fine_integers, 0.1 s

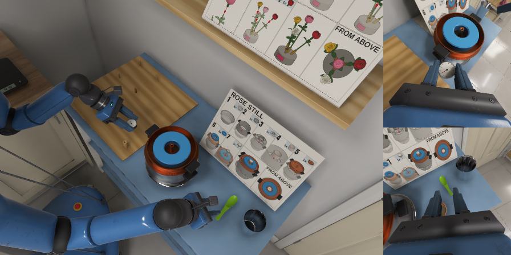R 612 -340 186, 69 1 -72, 1 -100 0, 30. L 473 45 232, 56 -41 -72, -59 -81 -1, 38. Base. Camera 389 -522 1050, 28 47 -83, 90 -42 6
61186,-33974,18557,-29128,-114,-11678,2981,47274,4522,23172,25841,-8481,10446,3835,0,0,0

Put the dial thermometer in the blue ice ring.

61205,-33982,18537,-29126,-116,-11672,2981,50030,1342,25541,25422,-9038,10260,66,-4,12,2
